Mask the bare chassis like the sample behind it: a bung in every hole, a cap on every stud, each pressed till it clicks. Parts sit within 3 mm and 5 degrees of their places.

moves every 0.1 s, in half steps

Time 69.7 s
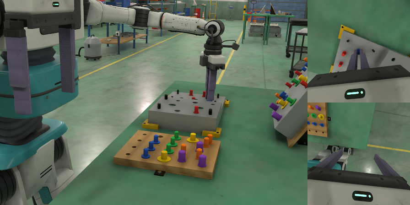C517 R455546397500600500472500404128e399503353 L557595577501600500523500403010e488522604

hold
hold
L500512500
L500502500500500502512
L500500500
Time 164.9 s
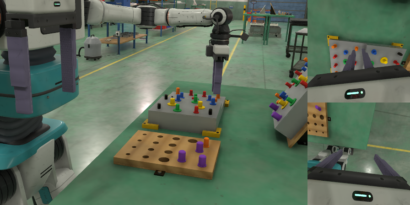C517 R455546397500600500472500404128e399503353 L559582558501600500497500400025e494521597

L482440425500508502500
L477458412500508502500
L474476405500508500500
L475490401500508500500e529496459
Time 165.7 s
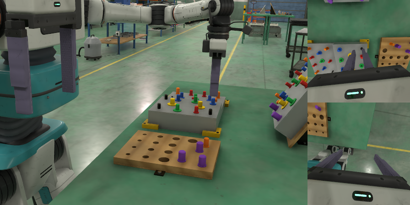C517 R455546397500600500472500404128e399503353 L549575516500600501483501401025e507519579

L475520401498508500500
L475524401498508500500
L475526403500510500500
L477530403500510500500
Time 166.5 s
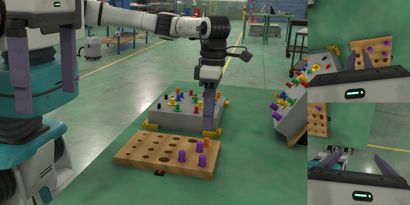C517 R455546397500600500472500404128e399503353 L539588476500600500472500404025e513525548

L494526470
L497514485
hold
hold
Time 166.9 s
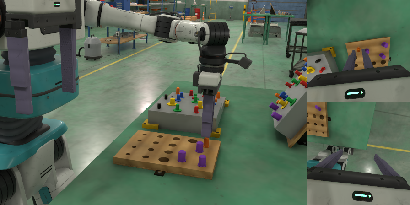C517 R455546397500600500472500404128e399503353 L539590473500600500472500404025e513526544

hold
L500522500
L500540500
L502536500
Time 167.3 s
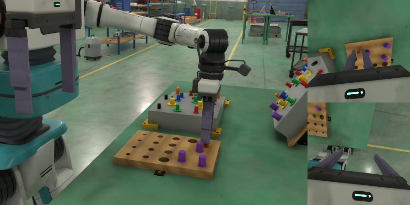C517 R455546397500600500472500404128e399504353 L539596473500600500472500404025e513528544

L502522500500500500487
L500512500
hold
L500502500
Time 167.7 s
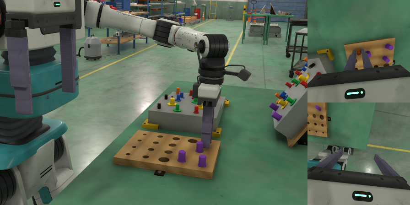C517 R455546397500600500472500404128e399503353 L539598473500600500472500404013e513530544

hold
L500500500500500500497
hold
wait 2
L500482502
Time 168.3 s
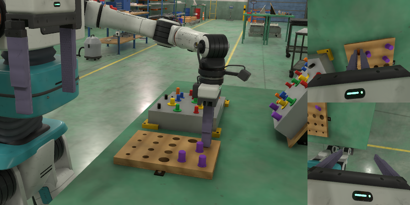C517 R455546397500600500472500404128e399504353 L539598473500600500472500404011e513530544

L499462506
L494450529
L490450559
L487458583500496500500
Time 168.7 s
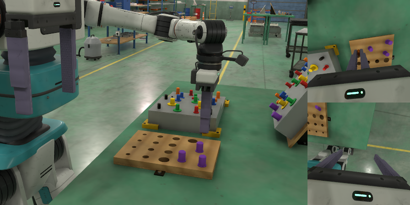C517 R455546397500600500472500404128e399504353 L538588480500600500472500404011e513526551

L482466598500492500500
L481474602502492502500
L481480604502492502500
L483484607502490502500
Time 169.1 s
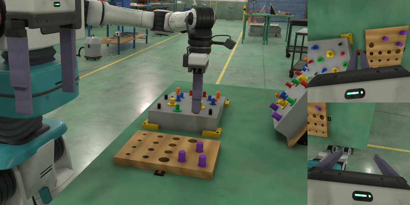C517 R455546397500600500472500404128e399504353 L534582502501600500478500403011e509523573

L483486607502490502500
L481490606502492502500
L481492606502492502500
L483494607502492500500
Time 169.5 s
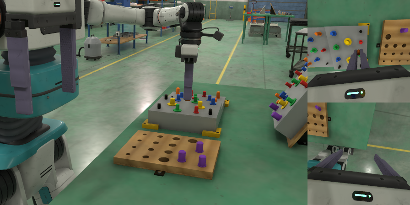C517 R455546397500600500472500404128e399504353 L529580526500600500485500401011e497521594

L483496607500492500500
L481500606500490502500
L481504606502490502500
L483506605502492500500
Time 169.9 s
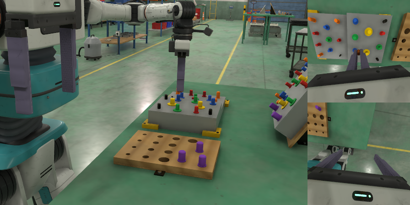C517 R455546397500600500472500404128e399504353 L525579550500600500492500400011e480518610

L483512603502492500500
L483520593502492500500
L486526579500494500500
L491528553
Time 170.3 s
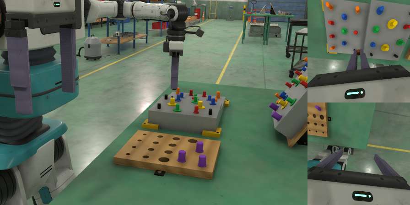C517 R455546397500600500472500404128e399504353 L522583570500600500497500400011e464514619

L496528528
L500518512
hold
hold
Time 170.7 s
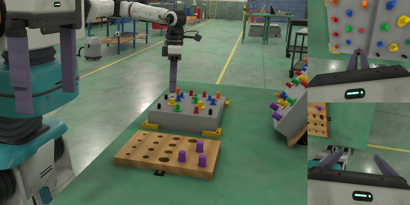C517 R455546397500600500472500404128e399504353 L521587574500600500497500400011e461513619

hold
L500508498
L500518498
L500522500
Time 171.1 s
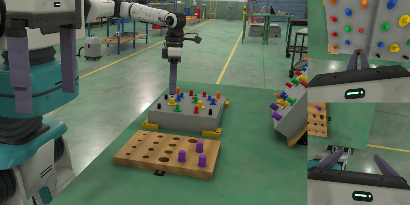C517 R455546397500600500472500404128e399503353 L521590574500600500497500400011e462513619

L500522500
L500524500
L500528500
L500530500
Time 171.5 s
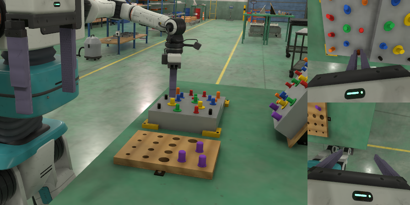C517 R455546397500600500472500404128e399503353 L521595574500600500497500400013e462514619

L500532500500500500494
L500526500500500500497
hold
hold
